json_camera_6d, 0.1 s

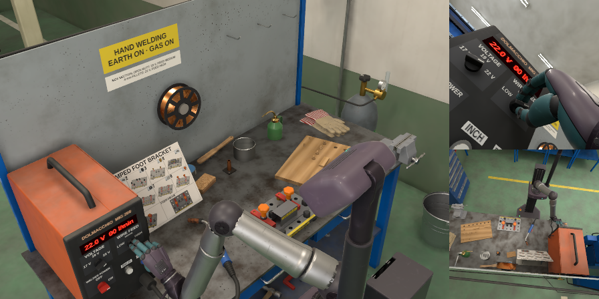R -287 314 1484, -67 -39 63, -21 -71 -67, 10, tips 14 33 124, 24 58 126, 8 60 126, -10 43 56, -22 42 51. Base. Camera 1332, -5 -82 -57
{"arm": {"position": [-0.287, 0.314, 1.484], "rotation": [-0.710, 0.583, -0.394, -0.212, -0.711, -0.671], "gripper": 0.010, "thumb": [0.014, 0.033, 0.124], "index": [0.024, 0.058, 0.126], "middle": [0.008, 0.060, 0.126], "ring": [-0.010, 0.043, 0.056], "little": [-0.022, 0.042, 0.051]}, "base": [0.000, 0.000, 0.000]}

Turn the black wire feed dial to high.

{"arm": {"position": [-0.287, 0.315, 1.483], "rotation": [-0.710, 0.584, -0.394, -0.213, -0.711, -0.671], "gripper": 0.035, "thumb": [0.015, 0.022, 0.124], "index": [0.024, 0.072, 0.126], "middle": [0.008, 0.073, 0.125], "ring": [-0.010, 0.042, 0.060], "little": [-0.021, 0.039, 0.055]}, "base": [0.000, 0.000, 0.000]}
